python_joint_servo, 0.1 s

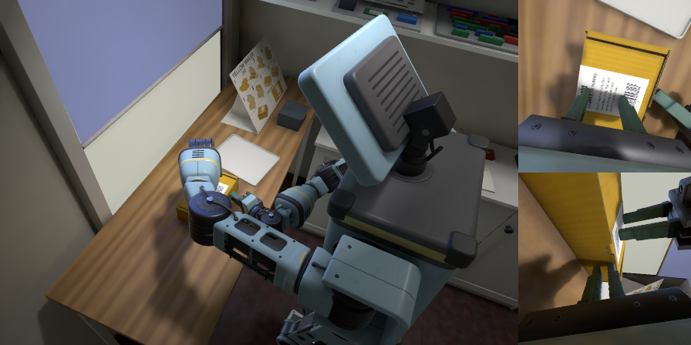R joints 36 10 -77 97 -42 -98 -9, 441 -54 55, 89 -33 -30, 32 2 95, 12. L joints 90 1 -103 56 94 -68 -30, 539 -23 84, 5 -14 -99, -99 -10 -4, 49. Torso joints 519. Base. Camera 75 561 987, 28 -61 -74, -86 -50 8
right.servo_j([0.636, 0.176, -1.342, 1.687, -0.732, -1.715, -0.156])
right.gripper.move(0.012)
left.servo_j([1.576, 0.026, -1.792, 0.972, 1.640, -1.180, -0.528])
left.gripper.move(0.049)
torso.move(0.519)
base.move(0.000, 0.000, 0.000)

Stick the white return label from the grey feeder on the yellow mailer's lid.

right.servo_j([0.645, 0.174, -1.331, 1.678, -0.716, -1.701, -0.163])
left.servo_j([1.581, 0.059, -1.802, 1.082, 1.616, -1.168, -0.451])
left.gripper.move(0.050)
